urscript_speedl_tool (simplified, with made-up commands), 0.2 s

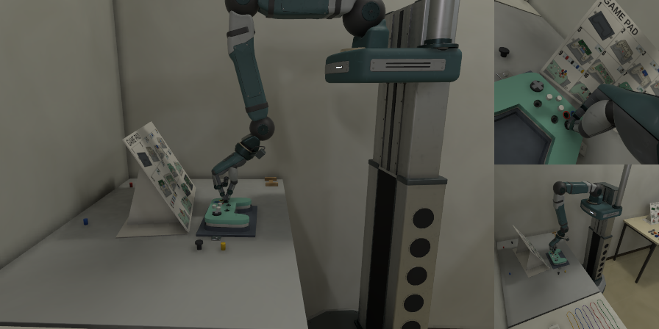R -71 338 1013, 0 100 -2, -100 0 -1, 0, tips 14 41 124, 17 50 125, 6 44 66. Base. Camera 1178, 0 23 97, 100 1 0

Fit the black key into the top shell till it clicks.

speedl(in_tool([0.022, 0.000, -0.106, -0.01, 0.00, -0.03]), a=5)
rq_move(254)
set_thumb([0.000, 0.000, 0.000])
set_index([0.000, 0.000, 0.000])
set_middle([0.000, 0.000, -0.009])
set_base([0.000, 0.000, 0.00])
